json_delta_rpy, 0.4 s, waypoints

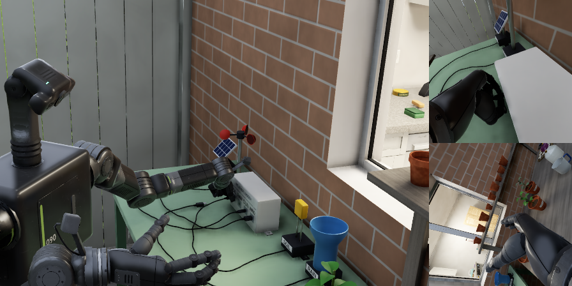R 469 -198 494, 37 92 16, 92 -33 -23, 96, tips 15 -12 123, 21 106 124, 4 106 125, -13 107 122, -28 104 102. L 201 854 36, 28 25 -93, 69 -73 0, 2, tips 17 -35 106, 18 -58 109, 7 -46 63, -10 -43 56, -22 -42 51. Base. Camera 789 -973 984, -32 88 -35, 94 35 3

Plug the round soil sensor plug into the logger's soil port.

{"right": {"position": {"x": 0.6, "y": 0.5, "z": -0.1}}, "left": {"position": {"x": -0.8, "y": -0.5, "z": 10.0}, "grip": 0.12, "thumb": {"thumb_x": 0.0, "thumb_y": 8.1, "thumb_z": -0.1}, "index": {"index_x": -1.0, "index_y": -9.0, "index_z": -1.1}, "middle": {"middle_x": 0.0, "middle_y": 1.0, "middle_z": 5.0}, "ring": {"ring_x": 0.0, "ring_y": 2.0, "ring_z": 4.0}, "little": {"little_x": 0.0, "little_y": 0.0, "little_z": 2.0}}}
